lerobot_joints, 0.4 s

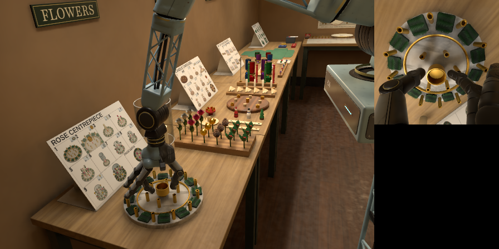R joints -4 61 -5 102 13 17 -35, 697 7 69, 0 0 -100, 91 41 0, 53, tips 0 -39 176, 30 122 159, 0 37 178, -30 124 157. Torso joints 732. Camera 377 817 692, 23 -88 -41, -97 -22 -7
{"j1.pos": -4.4, "j2.pos": 61.5, "j3.pos": -4.7, "j4.pos": 101.5, "j5.pos": 13.1, "j6.pos": 17.3, "j7.pos": -34.7, "grip.pos": 35, "thumb_x.pos": 0.0, "thumb_y.pos": -39.4, "thumb_z.pos": 175.9, "index_x.pos": 30.3, "index_y.pos": 122.4, "index_z.pos": 159.1, "middle_x.pos": 0.0, "middle_y.pos": 37.0, "middle_z.pos": 177.7, "ring_x.pos": -30.3, "ring_y.pos": 124.0, "ring_z.pos": 157.5, "t1.pos": 732.0}

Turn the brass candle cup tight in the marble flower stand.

{"j1.pos": 2.4, "j2.pos": 61.3, "j3.pos": 3.4, "j4.pos": 101.9, "j5.pos": -10.7, "j6.pos": 16.8, "j7.pos": -65.8, "grip.pos": 35, "thumb_x.pos": 0.0, "thumb_y.pos": -39.9, "thumb_z.pos": 176.0, "index_x.pos": 30.3, "index_y.pos": 125.5, "index_z.pos": 156.0, "middle_x.pos": 0.0, "middle_y.pos": 36.0, "middle_z.pos": 177.6, "ring_x.pos": -30.3, "ring_y.pos": 124.9, "ring_z.pos": 156.6, "t1.pos": 732.1}
